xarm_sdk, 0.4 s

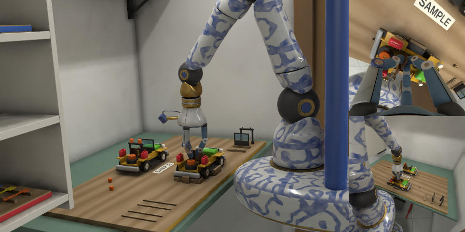R 386 4 83, 4 -3 -100, -2 -100 3, 1, tips 0 -15 146, 5 2 147, -6 2 146. Base. Camera -203 1212 471, 46 -86 -20, -89 -46 -6
arm.set_servo_cartesian([386.4, 4.2, 83.2, 178.4, -2.2, -1.0])
arm.set_gripper_position(8)
arm.move_thumb(0.0, -14.7, 145.6)
arm.move_index(4.7, 1.9, 146.6)
arm.move_middle(-5.9, 2.2, 146.0)
base.move(0.0, 0.0, 0.0)

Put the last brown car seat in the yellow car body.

arm.set_servo_cartesian([386.7, 4.5, 74.9, 178.4, -2.3, -1.0])
arm.set_gripper_position(46)
arm.move_thumb(0.0, -0.4, 137.9)
arm.move_index(-16.3, -9.2, 130.8)
arm.move_middle(14.1, -7.8, 131.3)
base.move(0.1, 0.1, 0.0)
